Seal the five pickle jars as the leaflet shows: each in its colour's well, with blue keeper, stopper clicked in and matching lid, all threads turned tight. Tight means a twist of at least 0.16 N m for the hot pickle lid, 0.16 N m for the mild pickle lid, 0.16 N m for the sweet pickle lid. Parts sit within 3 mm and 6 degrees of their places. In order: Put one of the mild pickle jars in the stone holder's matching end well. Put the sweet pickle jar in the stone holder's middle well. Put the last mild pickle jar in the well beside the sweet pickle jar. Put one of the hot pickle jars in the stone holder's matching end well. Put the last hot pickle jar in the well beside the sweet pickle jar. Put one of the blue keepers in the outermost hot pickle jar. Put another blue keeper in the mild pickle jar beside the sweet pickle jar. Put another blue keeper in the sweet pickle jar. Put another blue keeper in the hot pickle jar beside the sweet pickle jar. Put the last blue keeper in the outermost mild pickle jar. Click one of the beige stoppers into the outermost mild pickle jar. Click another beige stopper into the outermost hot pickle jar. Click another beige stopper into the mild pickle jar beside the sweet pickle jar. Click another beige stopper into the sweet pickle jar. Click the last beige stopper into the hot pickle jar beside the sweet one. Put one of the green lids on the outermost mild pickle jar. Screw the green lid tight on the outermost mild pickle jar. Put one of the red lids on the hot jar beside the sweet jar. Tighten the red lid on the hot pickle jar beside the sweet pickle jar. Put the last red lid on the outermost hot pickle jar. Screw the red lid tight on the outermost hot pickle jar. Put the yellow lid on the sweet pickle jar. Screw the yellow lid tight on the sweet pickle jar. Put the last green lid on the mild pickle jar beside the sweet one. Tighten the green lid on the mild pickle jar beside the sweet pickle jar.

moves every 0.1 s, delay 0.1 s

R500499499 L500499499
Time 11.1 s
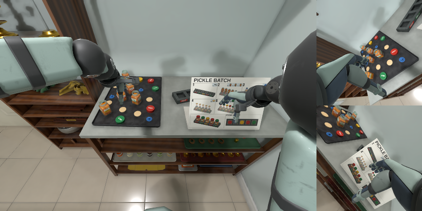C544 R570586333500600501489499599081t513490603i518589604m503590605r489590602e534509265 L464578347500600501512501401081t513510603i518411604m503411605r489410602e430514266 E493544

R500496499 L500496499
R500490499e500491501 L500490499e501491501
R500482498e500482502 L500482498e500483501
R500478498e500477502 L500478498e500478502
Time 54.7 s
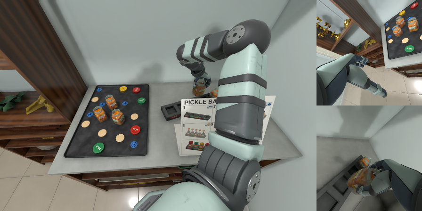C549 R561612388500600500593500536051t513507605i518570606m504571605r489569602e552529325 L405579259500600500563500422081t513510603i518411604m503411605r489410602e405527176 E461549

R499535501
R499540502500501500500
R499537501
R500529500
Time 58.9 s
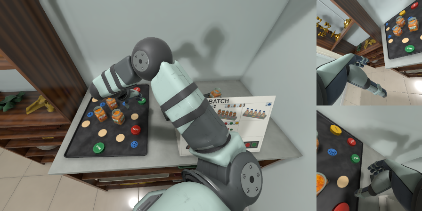C549 R464621363500600500550500587066t513500605i518579606m504578605r489579602e498534314 L405579259500600501563500422081t513510603i518411604m503411605r489410602e406527176 E461549

R450500486500489500500
R457500487500491500500
R469499491500493501500
R481499494500496501500
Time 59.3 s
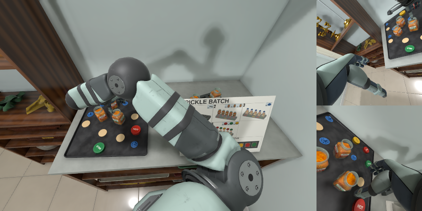C549 R443622357501600500536500593066t513500605i518579606m504578605r489579602e486540305 L405579259500600501563500422081t513510603i518411604m503411605r489410602e406527176 E461549

R492499497
R498500499500499500500
hold
hold
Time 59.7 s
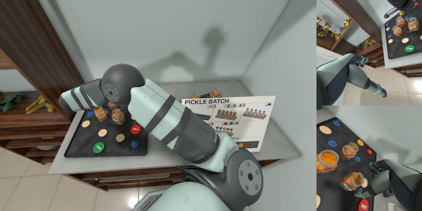C549 R439622356500600500533500594066t513500605i518579606m504578605r489579602e483543303 L405579259500600501563500422081t513510603i518411604m503411605r489410602e406527176 E461549

hold
hold
R503499500
R504500501
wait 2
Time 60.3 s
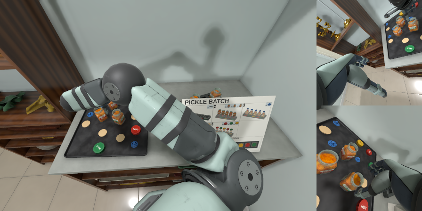C549 R440622357500600500533500594066t513500605i518579606m504578605r489579602e483542303 L405579259500600501563500422081t513510603i518411604m503411605r489410602e406527176 E461549

hold
R502508503500501500500t500497500i500503500m500503500r500503500
R503518505
R503528505500501500500
